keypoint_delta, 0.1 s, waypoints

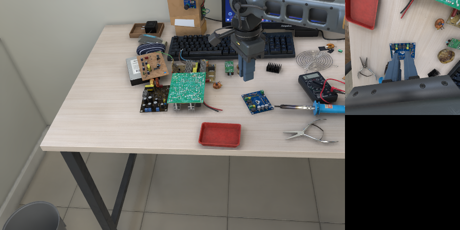R 129 608 789, 0 100 -1, -34 1 94, 13. Camera 725, -9 68 73, 99 13 0

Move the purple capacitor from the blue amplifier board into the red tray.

R525546541490500501510500505
